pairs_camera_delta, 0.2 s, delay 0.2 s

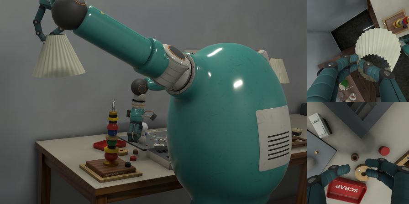R -75 167 1917, -8 98 19, -24 17 -96, 29, tips 0 -24 130, 12 22 131, -12 22 131. L -341 -207 1432, -28 95 16, 96 26 14, 0, tips 0 8 145, 12 -6 146, -12 -6 146. Base. Camera 601, 7 -98 -19

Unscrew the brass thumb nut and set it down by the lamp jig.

R: position x=-6 y=-31 z=-28 rotation rx=-2.5 ry=+31.0 rz=+6.1 grip=+4 thumb thumb_x=+0 thumb_y=-2 thumb_z=+0 index index_x=+0 index_y=+2 index_z=+0 middle middle_x=+0 middle_y=+2 middle_z=+0 | L: position x=+0 y=+0 z=+0 thumb thumb_x=+0 thumb_y=-7 thumb_z=-3 index index_x=+0 index_y=+5 index_z=-2 middle middle_x=+0 middle_y=+6 middle_z=-2 | base forward=+0 left=+0 turn_left=+0.0
